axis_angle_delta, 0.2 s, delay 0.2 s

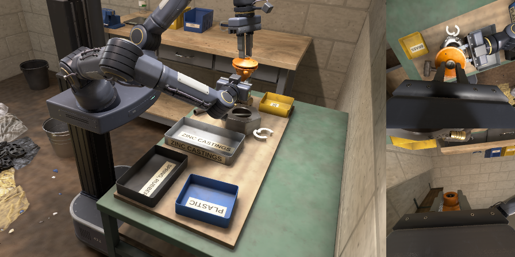R 568 51 1074, 2 100 0, -100 2 1, 34. L 564 53 1165, 18 -9 -98, -43 -90 1, 25. Base. Camera 812 -927 1501, -34 77 -55, 90 43 4

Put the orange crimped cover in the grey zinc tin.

right position: 0.0 0.0 0.0; gripper: 0.0
left position: 0.0 0.0 1.7; gripper: 1.7
base: 0.0 0.0 0.0
